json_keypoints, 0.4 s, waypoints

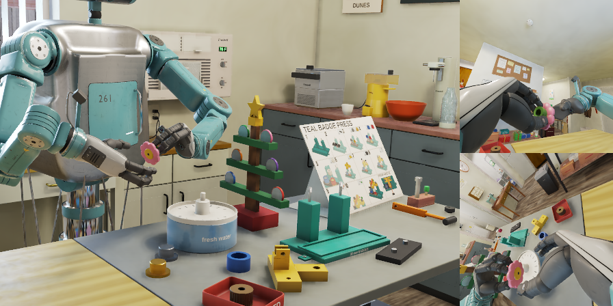R 465 -292 232, -4 98 -18, 83 -7 -55, 74, tips 15 2 125, 22 91 126, 4 91 125. L 458 -223 244, -10 -96 -27, -69 27 -67, 19, tips 15 -29 124, 22 -62 125, 4 -63 125. Base. Camera 1276 -1241 488, -51 84 -19, 85 53 3
{"right": {"points": [469.1, -410.1, 253.3, 425.7, -288.8, 257.6, 503.9, -295.4, 205.8], "thumb": [15.4, 2.1, 124.6], "index": [21.6, 91.1, 125.6], "middle": [3.6, 91.2, 125.3]}, "left": {"points": [470.2, -107.9, 276.4, 444.3, -217.5, 230.7, 471.0, -227.8, 256.6], "thumb": [15.3, -29.0, 124.2], "index": [21.6, -62.5, 125.2], "middle": [3.7, -62.7, 125.3]}, "base": [0.0, 0.0, 0.000]}

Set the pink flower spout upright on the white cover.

{"right": {"points": [437.7, -412.5, 234.9, 412.1, -291.5, 271.2, 483.2, -294.6, 209.7], "thumb": [15.4, 2.2, 124.6], "index": [21.6, 91.4, 125.6], "middle": [3.7, 91.4, 125.4]}, "left": {"points": [463.0, -119.3, 268.7, 438.5, -234.5, 242.7, 455.0, -239.4, 260.1], "thumb": [16.2, -39.1, 121.4], "index": [21.1, -56.2, 123.3], "middle": [3.9, -59.1, 124.1]}, "base": [-0.1, 0.1, 0.000]}
